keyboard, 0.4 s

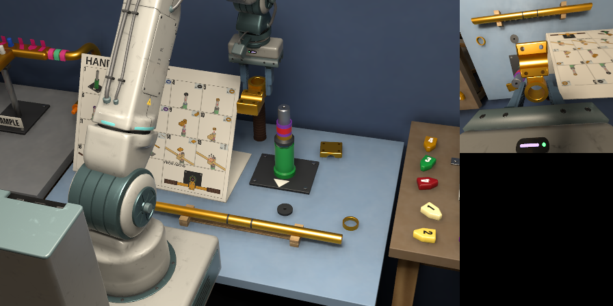R 12 821 1249, 0 100 1, -95 0 32, 43. Base. Camera 1860, -4 63 78, 100 6 0

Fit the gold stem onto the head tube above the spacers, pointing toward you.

> d42 f19 s3 x10
